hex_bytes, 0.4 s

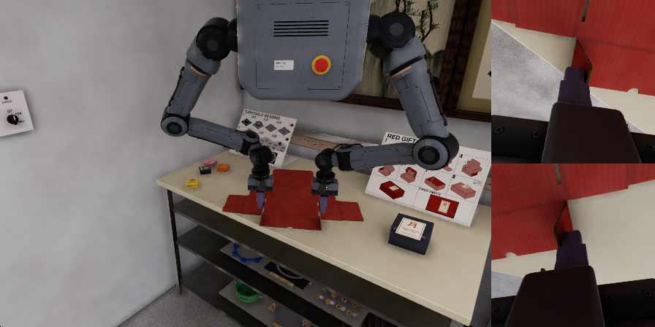R 289 663 1099, 1 100 0, 99 -1 -16, 0. L 48 661 1139, 0 100 0, 99 0 -16, 0. Base. Camera 1533, -1 39 92, 100 2 0

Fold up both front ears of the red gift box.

8015F79A7A0180B7FDFEA7F7A0D9B160980A7EBFED800800800
